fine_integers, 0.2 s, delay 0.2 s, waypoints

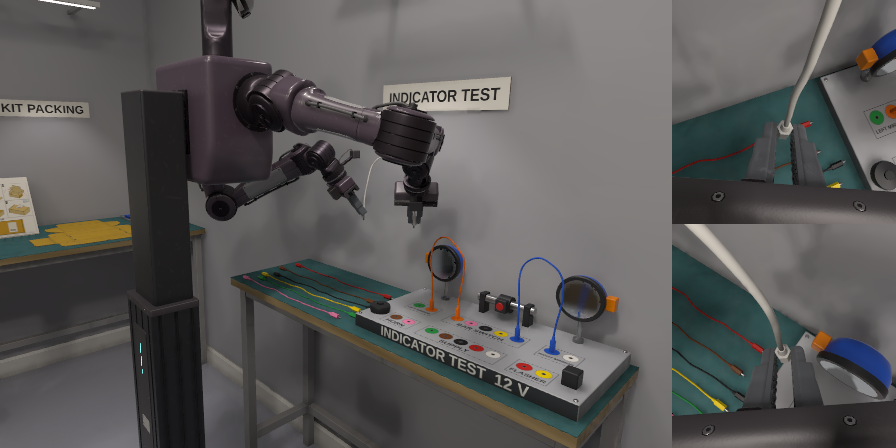R 506 -239 1068, 47 40 -79, 66 -75 0, 12. L 474 -60 1068, 57 -23 -79, -38 -92 0, 12. Base. Camera -486 -1058 1316, 64 74 -21, 76 -65 1
50630,-23908,106804,-25980,-9769,-8955,1163,47438,-5958,106829,28043,-5526,9572,1161,0,0,0

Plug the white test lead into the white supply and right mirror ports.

50662,-23899,106799,-25975,-9806,-8982,0,47478,-5963,106823,28117,-5571,9618,0,-269,-8896,-457
